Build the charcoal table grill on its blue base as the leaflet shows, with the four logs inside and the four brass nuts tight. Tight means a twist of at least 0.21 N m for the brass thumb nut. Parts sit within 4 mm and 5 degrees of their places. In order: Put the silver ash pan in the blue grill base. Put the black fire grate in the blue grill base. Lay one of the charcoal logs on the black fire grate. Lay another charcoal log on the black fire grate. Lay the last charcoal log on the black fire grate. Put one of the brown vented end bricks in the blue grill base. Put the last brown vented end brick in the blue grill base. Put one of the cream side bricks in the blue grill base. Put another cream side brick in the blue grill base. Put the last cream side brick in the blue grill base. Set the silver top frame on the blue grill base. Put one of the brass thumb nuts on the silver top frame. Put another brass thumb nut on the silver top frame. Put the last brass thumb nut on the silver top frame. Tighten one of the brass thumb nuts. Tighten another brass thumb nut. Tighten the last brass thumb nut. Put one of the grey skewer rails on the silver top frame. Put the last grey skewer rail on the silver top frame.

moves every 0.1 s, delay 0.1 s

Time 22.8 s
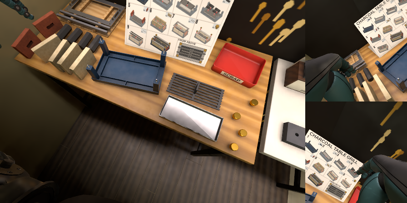C568 R522537327500600500539500592096t515488623i521606624m504606625r487607622e575519245 L406571330500600500460500408096t515512623i521394624m504394625r487393622e364595267 E524569

hold
R500499500 L500499500
R500495500e500495500 L500495500e500495500
R500490500e500490500 L500490500e500490500
R500485500e500484500 L500485500e500485500
R500481500e500481500 L500481500e500481500
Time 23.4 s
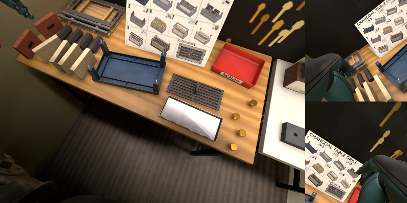C568 R522535327500600499539501592096t515488623i521606624m504606625r487607622e575516245 L406569330500600500460500408096t515512623i521394624m504394625r487393622e363592268 E524569

R500477500e499478500 L500477500e500477501
R500473500e498477500 L500473500e499474502
R500475500e498478500 L500475500e499476501
R499478500e499479500 L500478500e500478500
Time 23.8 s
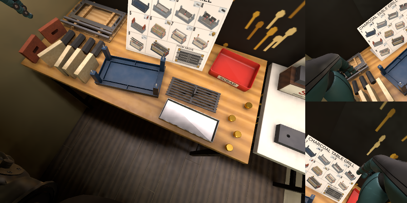C569 R523532326500600499541501591096t515488623i521606624m504606625r487607622e574514243 L408566331500600500459500409096t515512623i521394624m504394625r487393622e364589270 E524569

R500481500e500479500 L500480500e500480499
R500479500e500479500 L500479500e500479500
R500480500e501479500 L500480500e500480500
R500479500e500479500 L500480500e500479500
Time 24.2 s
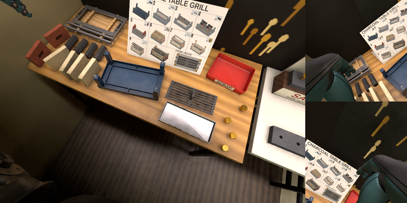C569 R523534327500600499540501592096t515488623i521606624m504606625r487607622e574516244 L407568331500600500459500409096t515512623i521394624m504394625r487393622e364591269 E524569

R500480500e500479500 L500480500e500480500
R500478500e500479500 L500478500e500479500
R500479500e500479500 L500479500e500479500
R500479500e500479500 L500479500e500479500
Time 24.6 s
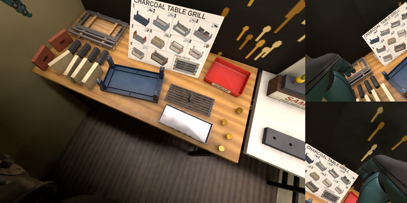C568 R520533326500600499541501591096t515488623i521606624m504606625r487607622e572515242 L405567330500600500459500409096t515512623i521394624m504394625r487393622e361590269 E524569

R500480500e500479500 L500480500e500480500
R500478500e500479500 L500479500e500479500
R500480500e501480500 L500480500e500480500
R500480500e501480500 L500480500e500480500
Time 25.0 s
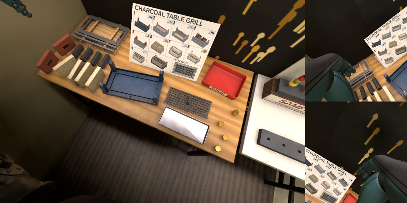C568 R524529326500600500539501592096t515488623i521606624m504606625r487607622e577511244 L409563329500600500460500408096t515512623i521394624m504394625r487393622e366586267 E524569

R500480500e500479500 L500480500e500480500
R500478500e500479500 L500478500e500478500
R500478500e500479500 L500478500e500478500
R500480500e500479500 L500479500e500479500
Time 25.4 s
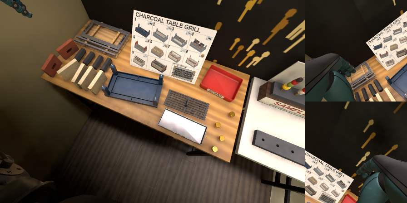C568 R523534327500600499541501591096t515488623i521606624m504606625r487607622e574516243 L407568332500600500458500409096t515512623i521394624m504394625r487393622e363591271 E524569

R500481500e500480500 L500481500e500480500
R500480500e500480500 L500481500e500481500
R500481500e501480500 L500481500e501481499
R500485500e503480501 L500484500e501484498
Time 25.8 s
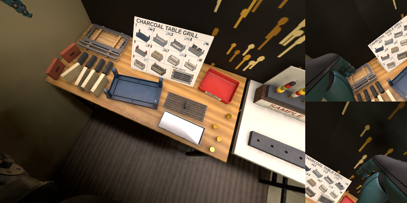C568 R521534327500600499540501592096t515488623i521606624m504606625r487607622e572516243 L405568330500600500459500409096t515512623i521394624m504394625r487393622e362591269 E524569

R500490500e503486500 L500489500e501489498
R500495500 L500495500
hold
hold
